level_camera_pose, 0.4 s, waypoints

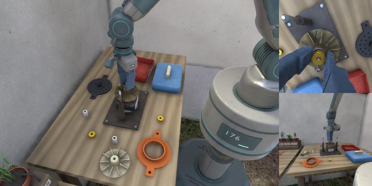R -60 481 564, -3 100 5, -54 -6 84, 26. Base. Camera 620, 0 69 72, 100 0 0
R485620391497600505446494584026 B500500500

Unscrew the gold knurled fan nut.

R484620388494600500400494508000
